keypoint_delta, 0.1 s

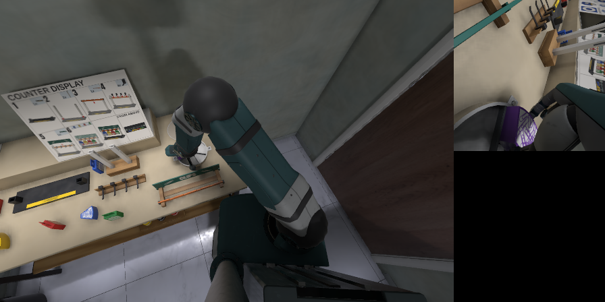R -229 762 407, 12 85 50, -99 14 1, 30, tips 15 15 124, 15 76 126, 6 45 63. Base. Head 2 62. Camera 804, 0 88 47, 100 0 0

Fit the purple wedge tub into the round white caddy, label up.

R500504500485502501515498500t500510499i501491499m500500500 B500500500
